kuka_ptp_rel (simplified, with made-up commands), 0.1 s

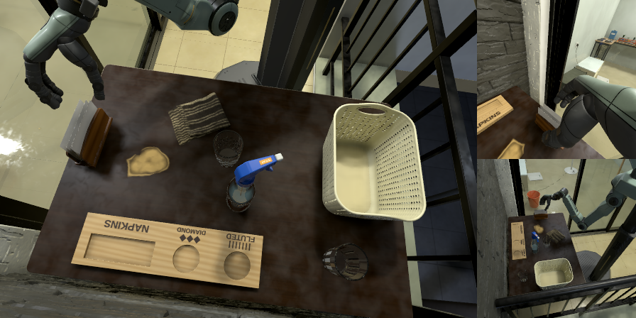R joints -11 18 122 2 -95 38, 635 162 913, 13 43 -89, 96 -28 0, 70, tips 20 12 149, 28 100 150, 5 101 150, -17 101 146. Torso joints 538. Base. Camera 519 597 1401, -22 -29 -93, -87 49 6

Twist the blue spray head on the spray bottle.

PTP_REL {A1 -0.17, A2 0.97, A3 0.22, A4 3.18, A5 -1.70, A6 -1.44}
GRIP(69.9)
